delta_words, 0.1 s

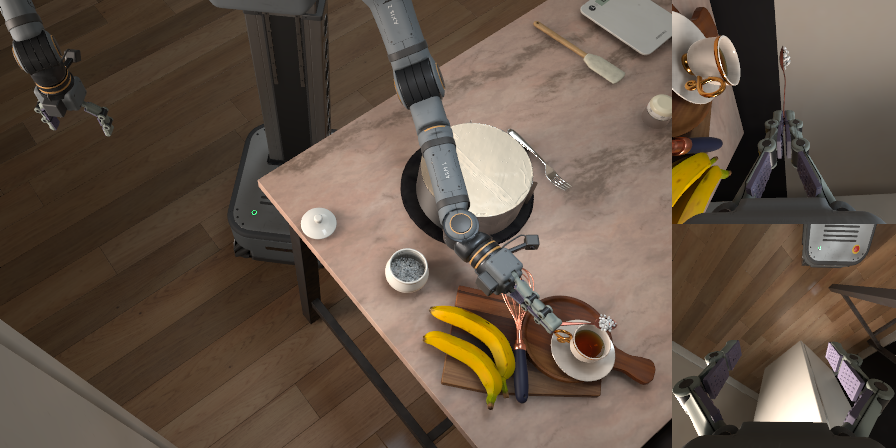R -543 1091 813, 0 100 0, 99 0 -14, 106. L 363 1074 379, 60 -2 -80, -3 -100 0, 1. Camera 1245, -1 88 47, 100 1 0

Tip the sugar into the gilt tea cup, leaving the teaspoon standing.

R left 1 down 1 L down 1 close 1
